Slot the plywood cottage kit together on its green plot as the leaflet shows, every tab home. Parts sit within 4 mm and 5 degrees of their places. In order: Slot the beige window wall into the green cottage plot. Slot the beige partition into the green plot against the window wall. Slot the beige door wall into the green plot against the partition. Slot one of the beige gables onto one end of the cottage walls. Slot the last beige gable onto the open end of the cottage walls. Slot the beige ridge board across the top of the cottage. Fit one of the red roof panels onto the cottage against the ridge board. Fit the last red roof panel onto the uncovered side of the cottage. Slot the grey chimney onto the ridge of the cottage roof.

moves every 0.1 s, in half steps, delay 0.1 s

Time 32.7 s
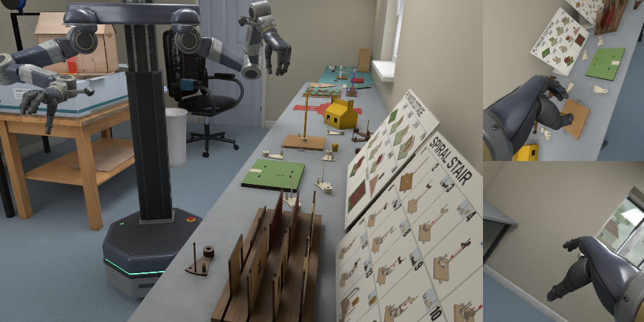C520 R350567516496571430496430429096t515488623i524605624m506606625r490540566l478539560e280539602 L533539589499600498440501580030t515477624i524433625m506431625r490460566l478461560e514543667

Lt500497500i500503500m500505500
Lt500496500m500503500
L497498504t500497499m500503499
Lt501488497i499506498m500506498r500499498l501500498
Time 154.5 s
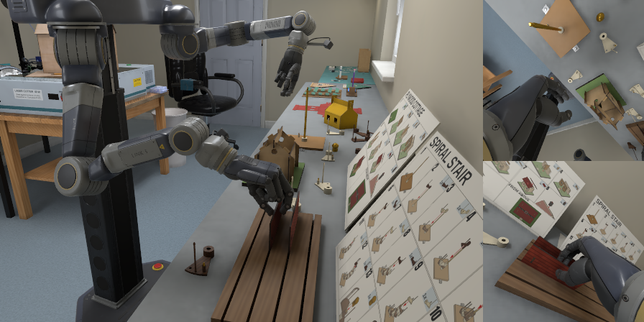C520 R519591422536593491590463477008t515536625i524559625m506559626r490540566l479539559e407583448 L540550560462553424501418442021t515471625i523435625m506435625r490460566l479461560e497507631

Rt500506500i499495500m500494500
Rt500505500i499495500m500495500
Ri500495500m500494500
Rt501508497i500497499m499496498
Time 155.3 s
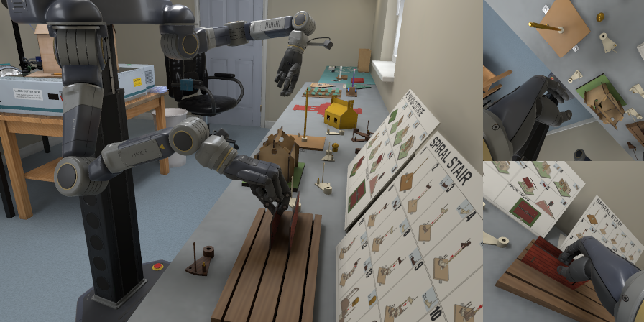C520 R519591422536593491590463477000t515542624i523554625m509554625r490540563l479539557e407583448 L540550560462553424501418442021t515471625i523435625m506435625r490460566l479461560e497507631

Rr500500497
Rl500500498
Rr500500497l500500498
hold
Rm495483490l501499500
hold
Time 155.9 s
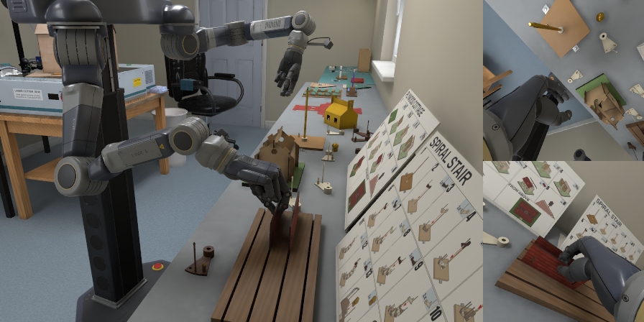C520 R519591422536593491590463477000t516542624i524554625m509554625r491540559l480538554e407583447 L539550560462553424501418442021t515471625i523435625m506435625r490460566l479461560e497507631

hold
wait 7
R497490499
R497478499
R500468500
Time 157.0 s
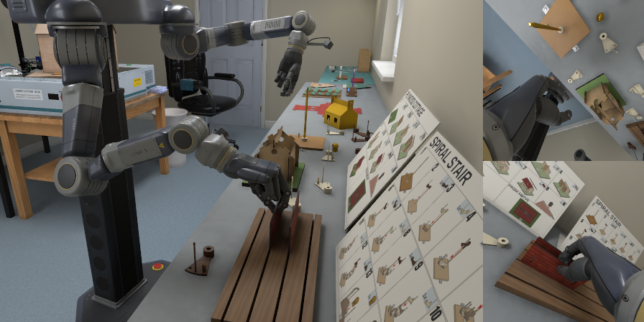C520 R519589422536593491590463477000t516542624i524554625m509554625r491540559l480538554e407583447 L540550560462553424501418442021t515471625i523435625m506435625r490460566l479461560e497507631

R500460500
R497458499
R496464500
R497478499
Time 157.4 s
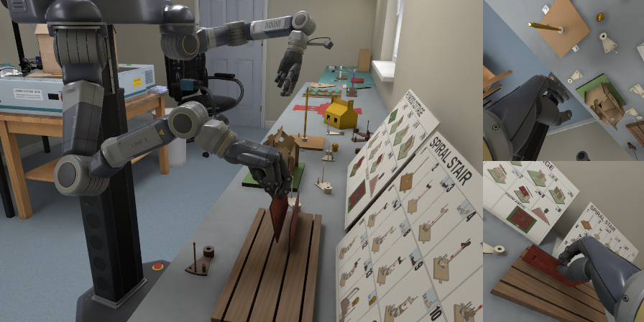C520 R519580422536593491590463477000t516542624i524554625m509554625r491540559l480538554e410581442 L540550560462553424501418442021t515471625i523435625m506435625r490460566l479461560e497507631

R497492499
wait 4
R497500499
hold
hold
R498488508498500496500 L497500495497496504500
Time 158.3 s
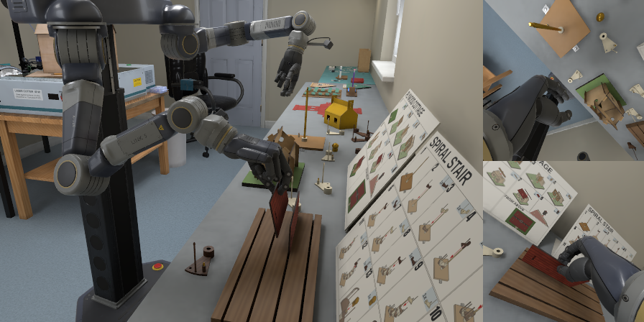C520 R519579422536593491590463477000t516542624i524554625m509554625r491540559l480538554e410580442 L540550560462553424501418442021t515471625i523435625m506435625r490460566l479461560e497507631

R499472519499500494500 L497502490497492506500
R500450537499500489500 L493504483493486513500
R500434550496500484500 L492506477491478516500
R501434564495500482500 L493508474490474519500
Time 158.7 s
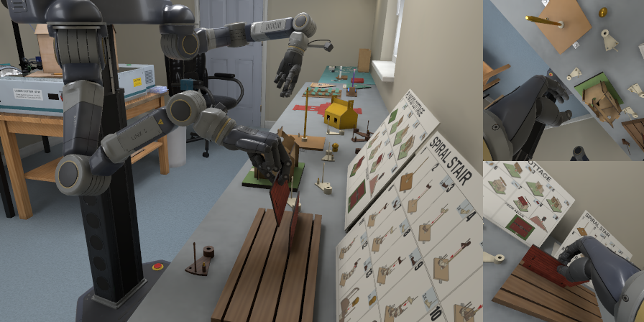C520 R520571428542590489587457478000t516542624i524554625m509554625r491540559l480538554e411581443 L539551557465547419512417446021t515471625i523435625m506435625r490460566l479461560e497511631

R500442575495502482500e514504513 L492508473489474522500
R501462586495502482500 L493508470489474522500
R503480594496500484500 L493508470489474522500
R505492600496500484500 L493508470489474522500e496522502
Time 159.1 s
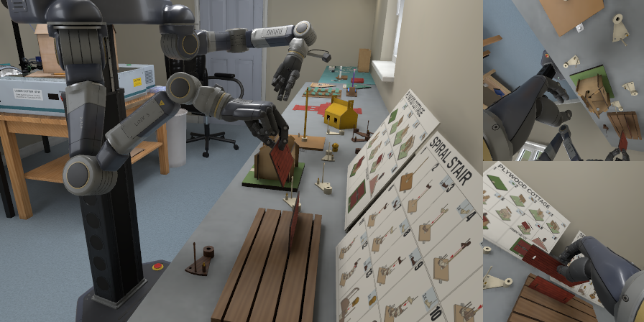C520 R521561445553583485581445479000t516542624i524554625m509554625r491540559l480538554e413584450 L538553550476536410536417457021t515471625i523435625m506435625r490460566l479461560e497516631

R504496603496500484500 L491506471489474522500e495522503
R505496605496500484500 L490506469488476520500e493524504
R504496603493500483500 L491508466488476520500
R504496603493502483500 L491508464491480516500
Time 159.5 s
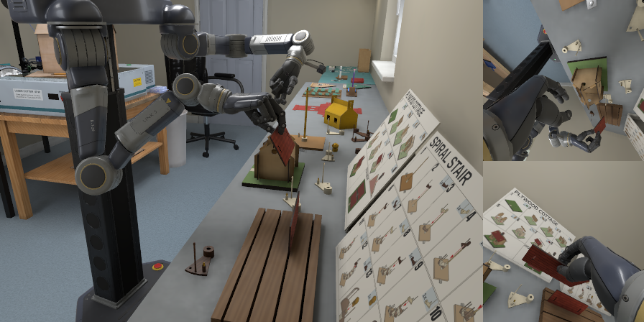C520 R523559468563576482573435481000t516542624i524554625m509554625r491540559l480538554e414587460 L537554543489525404556421474021t515471625i523435625m506435625r490460566l479461560e496522631

R506496602496502484500 L493508463495486512500
R505494600495500482500 L494506469497492506500
R504492598494500481500e547490502 L496504477
R503488597495500478500 L498500488500498500500
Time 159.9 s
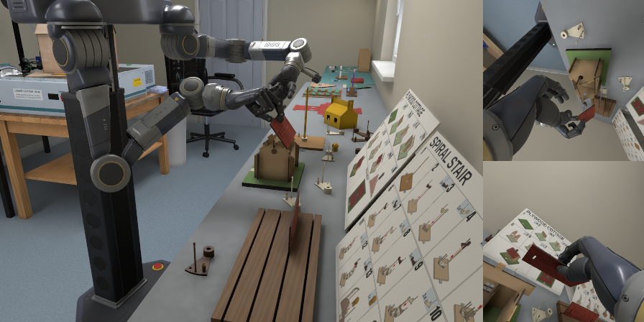C520 R525558491572566479564425484000t516542624i524554625m509554625r491540559l480538554e422586462 L537556536497520402564426482021t515471625i523435625m506435625r490460566l479461560e497525630

R504484587494500476500
R501484564497500481500 L496498500
R499488539498500488500
R498494517499500494500
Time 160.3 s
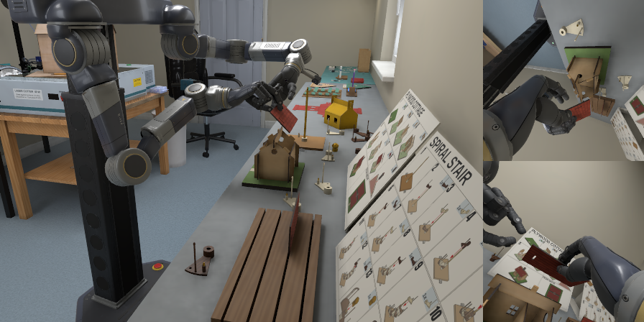C520 R527555508581554476552416487000t516542624i524554625m509554625r491540559l480538554e431583465 L537556535497520402565426483021t515471625i523435625m506435625r490460566l479461560e497525630

R497498504
hold
hold
L497502490499502498500
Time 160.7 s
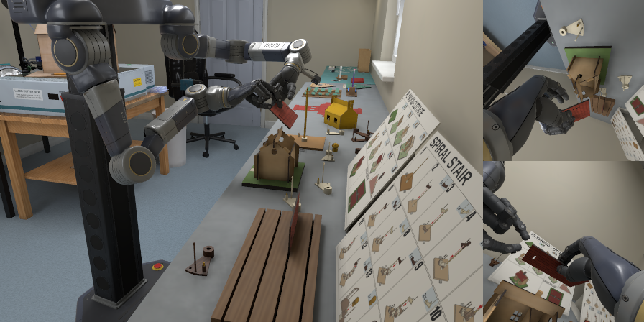C520 R527555509582553476551415487000t516542624i524554625m509554625r491540559l480538554e432583465 L537556535497521402565426483021t515471625i523435625m506435625r490460566l479461560e497525630

L497506481496504497500
L497506474
L496504472
L495504475
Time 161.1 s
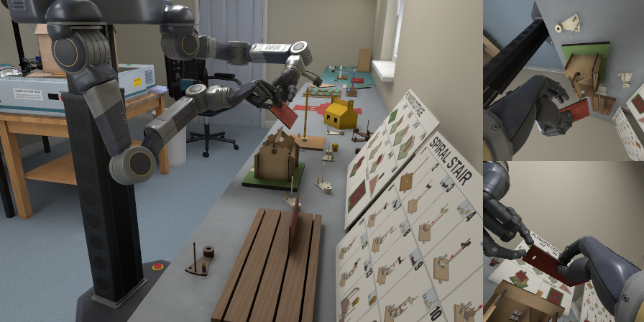C520 R527555509582553476551415487000t516542624i524554625m509554625r491540559l480538554e432583465 L536557530496519402564425483021t515471625i523435625m506435625r490460566l479461560e499526628

R497498499 L497502481
L496500489
hold
hold
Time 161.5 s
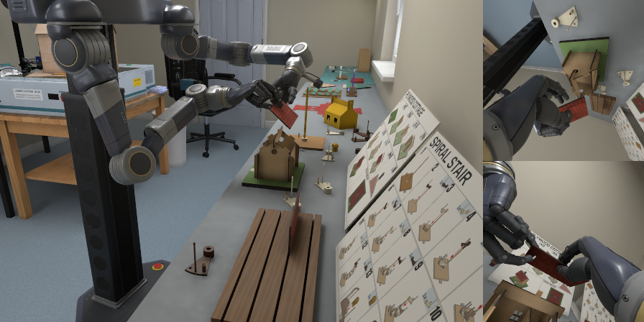C520 R527555509582553476551415487000t516542624i524554625m509554625r491540559l480538554e432583465 L536558527496519402564425483021t515471625i523435625m506435625r490460566l479461560e500527627

hold
Lt500494500i500504500m500505500
hold
Lt500494500i500504500
Lt500495500i500504500m500505500
Lt500495500i500504500m500505500
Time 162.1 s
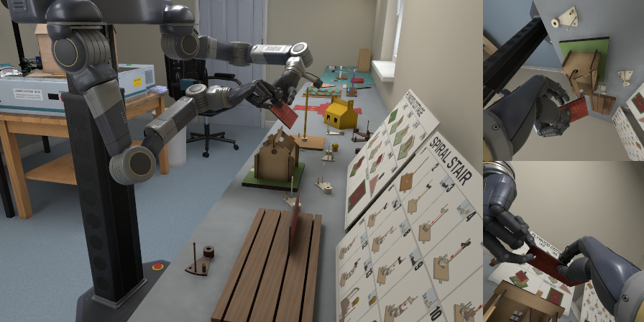C520 R527555509582553476551415487000t516542624i524554625m509554625r491540559l480538554e432583465 L536558527496519402564425483011t515465625i523439625m506440625r490460566l479461560e500527627

Lt500495500i500504500m500505500
Lt500495500i500505500m500505500
Lt500495500i500505500m500505500
Lt500499499i500505500m500501500
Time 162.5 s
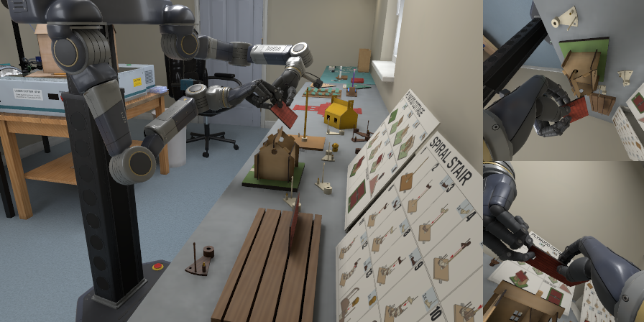C520 R527555509582553476551415487000t515542624i524554625m509554625r491540559l480538554e432583465 L536558527496519402564425483001t515461625i523444625m507445626r490460566l479461560e500527627

Lt500496499i500501500m500501499
Lt502483493i499506497m499507496r500500499l500500499
Lt504471487i497511495m499513493r500500497l501500497
Lt505464481i496516492m498517490
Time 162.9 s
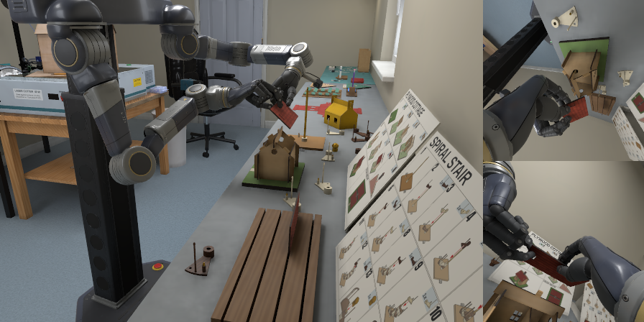C520 R527555509582553476551415487000t516542624i524554625m509554625r491540559l480538554e432583465 L536558527496519402564425483000t515459625i524446625m507446625r490460566l479461559e500527627

Ll501501496
hold
hold
hold
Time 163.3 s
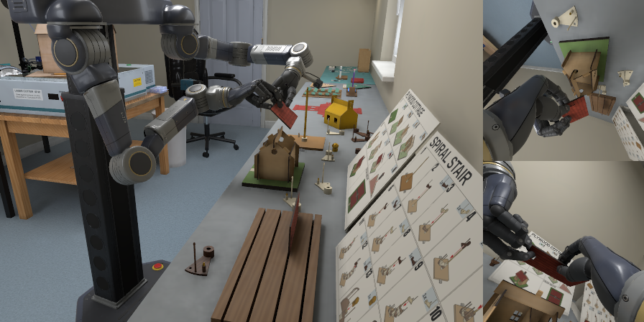C520 R527555509582553476551415487000t516541624i524554625m509554625r491540559l480538554e432583465 L536558527496519402564425483000t515458624i521446625m507446625r490460563l479462555e500527627

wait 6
Rt502518493i498492497m498491496
Rt499500500i500499500m500499500
Rt500499500i500502500m500501500
Rt500498500i500503500m500503500
Rt500497499i500504499m500504499
Rt500492499i500508500m500508499r500500502l500500501
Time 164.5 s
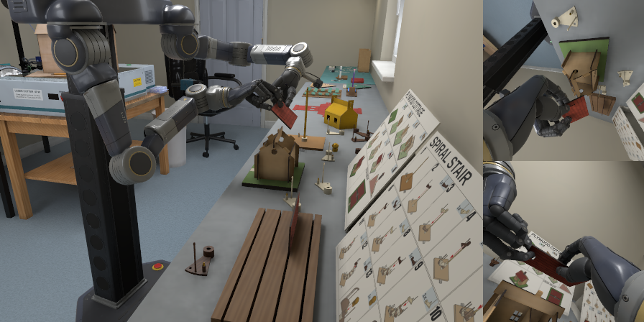C520 R527555509582553476551415487003t515538625i524557625m509557625r491540559l480538554e432583465 L536558527496519402564425483000t515458624i521446625m507446625r490460563l479462555e500527627

Rt500491500i500508501m499507500r500500503l500500503
Rt500494500i500504501m498505500r500500504
Rr499500504
Rm498500500r499501503l500500502
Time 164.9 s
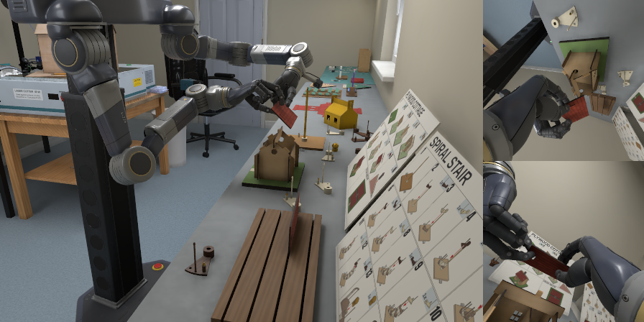C520 R527555509582553476551415487018t515531624i524563625m507564625r491540563l479538557e432583465 L536558527496519402564425483000t515458624i521446625m507446625r490460563l479462555e500527627

Rr500500502
Rr500500502
R496498500l500501501
hold
Ri500501500l500501501
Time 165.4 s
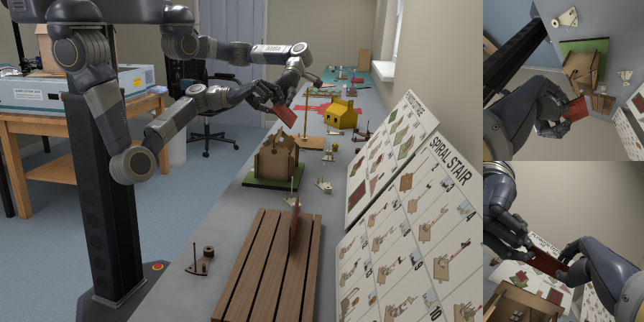C520 R527554510582553476551415487017t515531624i524563625m506563625r490540566l479539559e432583465 L536558527496519402564425483000t515458624i521446625m507446625r490460563l479462555e500527627

R495496498
R488490500
R477480504
R468474508
